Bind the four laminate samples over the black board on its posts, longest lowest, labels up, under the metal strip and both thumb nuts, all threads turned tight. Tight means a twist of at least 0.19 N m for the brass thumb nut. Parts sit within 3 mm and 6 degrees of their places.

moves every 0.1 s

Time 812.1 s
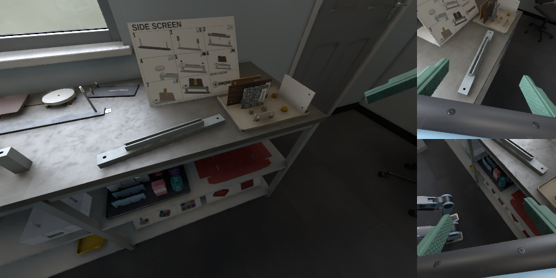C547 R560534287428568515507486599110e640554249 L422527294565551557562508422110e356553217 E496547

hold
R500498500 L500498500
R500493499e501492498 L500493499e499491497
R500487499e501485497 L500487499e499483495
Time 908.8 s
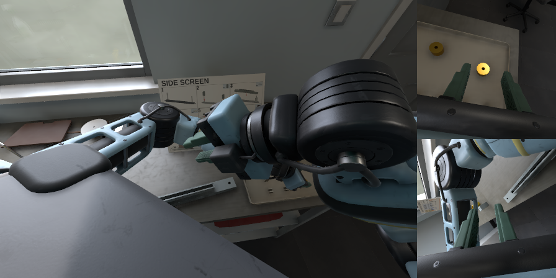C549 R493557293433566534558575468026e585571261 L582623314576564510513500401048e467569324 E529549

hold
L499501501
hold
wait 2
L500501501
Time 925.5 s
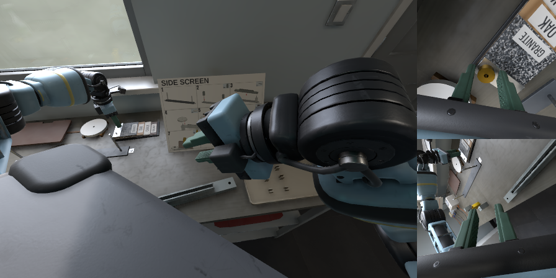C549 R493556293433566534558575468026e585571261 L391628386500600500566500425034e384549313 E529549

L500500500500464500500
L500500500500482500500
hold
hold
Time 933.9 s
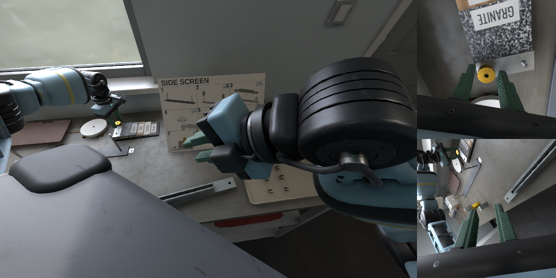C549 R493556293433566534558575468026e585571261 L391628386500600500483500401034e385549313 E529549

L500500500500453499500
L500500500500453499500
L500500500500453500500
L501500500500453500500
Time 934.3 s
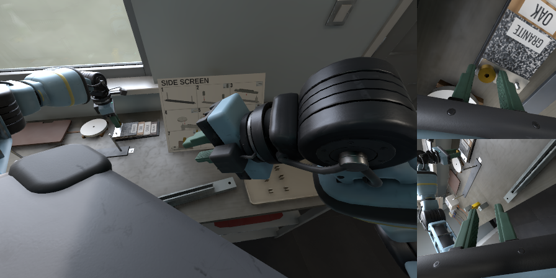C549 R493556293433566534558575468026e585571261 L391628386500600500551500414034e385549313 E529549

L500500500500453500500
L499500500500463500500
L500500500500482500500
hold
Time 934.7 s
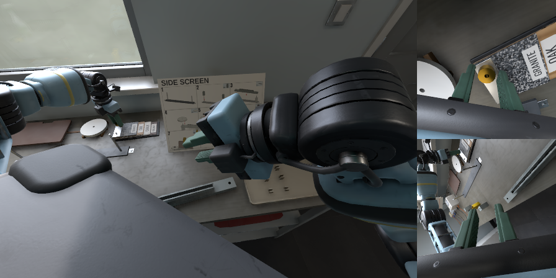C549 R493556293433566534558575468026e585571261 L391628386500600500587500451034e384549313 E529549

hold
L500500500500500500479
hold
hold
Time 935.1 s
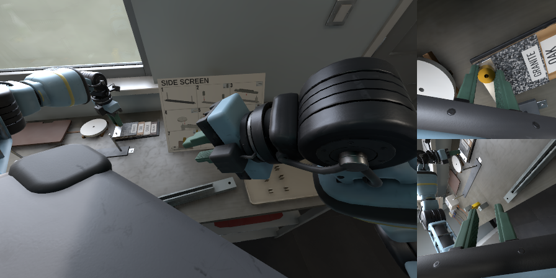C549 R493556293433566534558575468026e585571261 L391628386500600500587500451024e384549313 E529549

hold
L500500500500511500500e501496501
L500500500500530500500
L500500500500543500500
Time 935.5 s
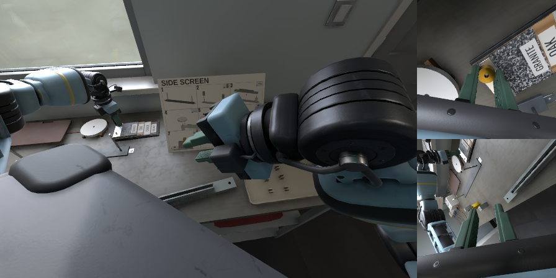C549 R493556293433566534558575468026e585571261 L391629386500600500575500434023e385549314 E529549

L500500500500547500500
L500500500500547500500
L500500500501547500500
L500500500501547500500
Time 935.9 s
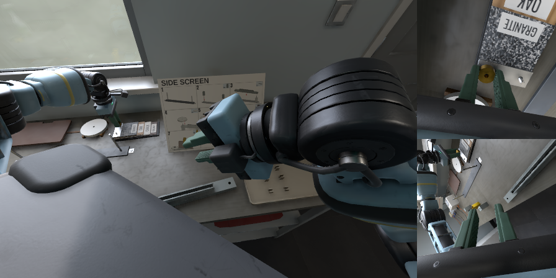C549 R493556293433566534558575468026e585571261 L391629386500600500514500401023e384549313 E529549

L500500500500547501500
L500500500500548501500
L500500500501548500500
L500500500500547500500e500498499
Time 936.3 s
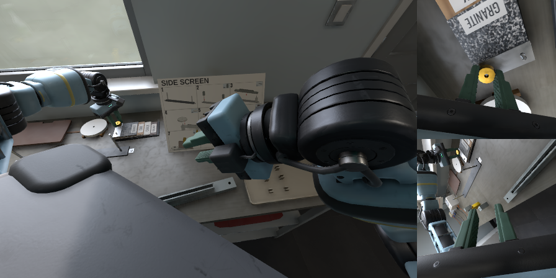C549 R493556293433566534558575468026e585571261 L391629386500600500446500416023e384550313 E529549

L500500500500547500500
L500500500500547500500
L500500500501548500500
L500500500501537500500
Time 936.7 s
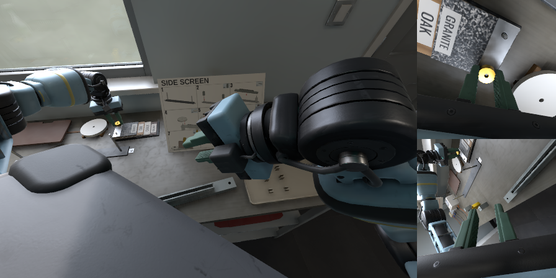C549 R493556293433566534558575468026e585571261 L391628386500600500404500472023e384550313 E529549

L500500500500518500500
hold
hold
L500500500500500500511
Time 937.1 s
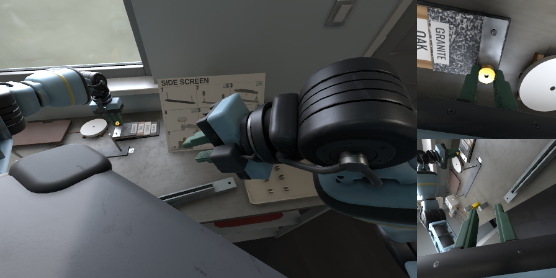C549 R493556293433566534558575468026e585571261 L391628386500600500401500488023e384550313 E529549

hold
hold
hold
L500500500500496500500
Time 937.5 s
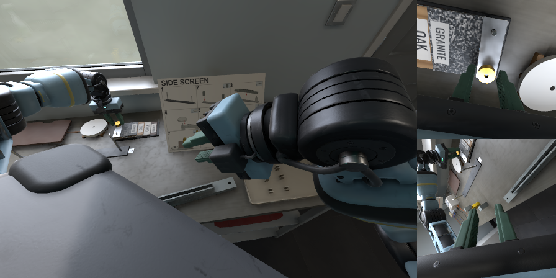C549 R493556293433566534558575468026e585571261 L391628386500600500401500487034e384550313 E529549

L500500500500480500500
L500500500500463500500
L500500500500454500500e501496502
L500500500500453500500
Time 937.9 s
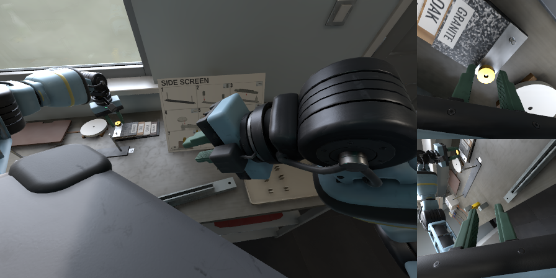C549 R493556293433566534558575468026e585571261 L391629386500600500422500437034e384549313 E529549

L500500500500453500500
L500501499500452499500
L500500500500452499500
L500499500500453500500
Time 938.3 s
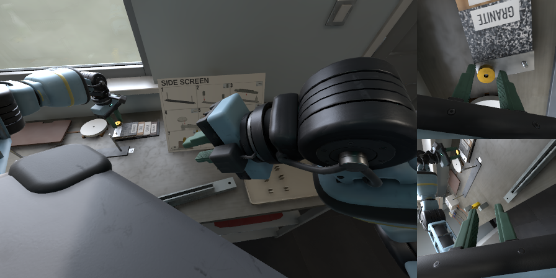C549 R493556293433566534558575468026e585571261 L391629386500600500483500401034e384549313 E529549

L500500500500453500500
L500500500500453500500
L500500500500453500500
L500500500500453500500
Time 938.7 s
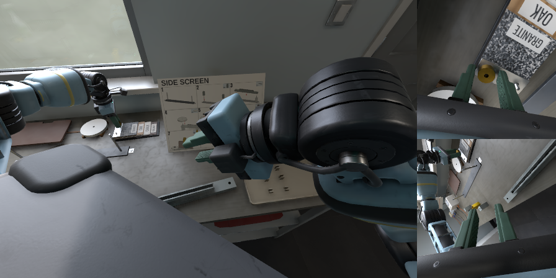C549 R493556293433566534558575468026e585571261 L391629386500600500551500414034e384549313 E529549

L500500500500453499500
L500500500500456499500e500497500
L500500500500472500500
hold
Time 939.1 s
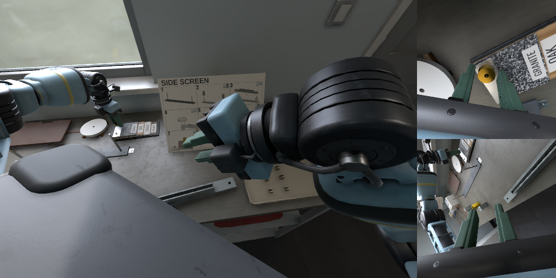C549 R493556293433566534558575468026e585571261 L391628386500600500587500451034e384549313 E529549

L500500500
L500500500500500500479
hold
hold
